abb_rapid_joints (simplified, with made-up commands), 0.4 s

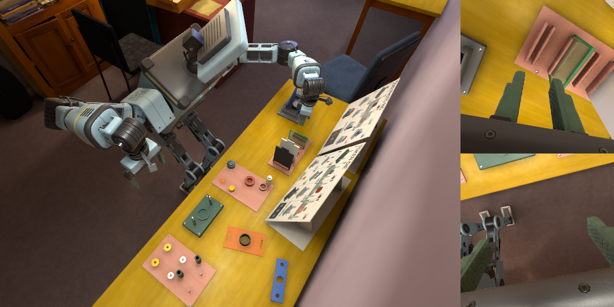R joints 55 129 -4 109 132 -98 13, 317 -467 333, 0 0 -100, 0 -100 0, 110. L joints 126 34 -83 82 93 -100 64, 590 208 144, -1 0 -100, 28 -96 0, 30. Torso joints 341. Base. Camera 811 -670 1112, -34 45 -83, 81 58 -1
T_ROB_R: MoveAbsJ [55.2,129.3,-3.6,109.2,132.2,-98.3,12.8], v10, fine, tool0;
T_ROB_R: g_MoveTo 110.0;
T_ROB_L: MoveAbsJ [126.1,33.9,-83.2,81.5,92.7,-99.9,64.4], v10, fine, tool0;
T_ROB_L: g_MoveTo 29.5;
Set_torso [341.0];
Set_base [0.0,0.0,0.0];

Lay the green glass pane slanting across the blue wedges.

T_ROB_L: MoveAbsJ [125.5,27.1,-85.0,76.3,92.2,-97.3,50.3], v150, fine, tool0;
Set_base [-0.1,0.0,0.0];
